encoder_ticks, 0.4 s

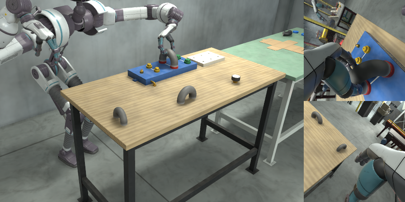R joints 13 75 68 127 89 -102 24, 461 -519 1129, 0 0 -100, 100 0 0, 119, tips 21 -14 152, 30 130 154, 6 130 155. L joints 118 71 -74 112 121 -61 -81, 681 244 985, 46 -19 -87, 31 95 -5, 46, tips 21 -25 154, 33 -92 155, 10 -90 154. Torso joints 314. Base. Camera 1589 -1395 1640, -47 74 -48, 84 54 2
2198,2905,2827,3496,3066,888,2321,119,21,-14,152,30,130,154,6,130,155,3385,2852,1210,3325,3423,1359,1122,46,21,-25,154,33,-92,155,10,-90,154,314,0,0,2048

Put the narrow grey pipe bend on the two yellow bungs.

2199,2906,2828,3494,3067,887,2321,119,21,-14,152,30,130,154,6,130,155,3421,2842,1217,3319,3433,1333,1148,58,21,-19,154,33,-97,155,10,-96,154,312,0,0,2048
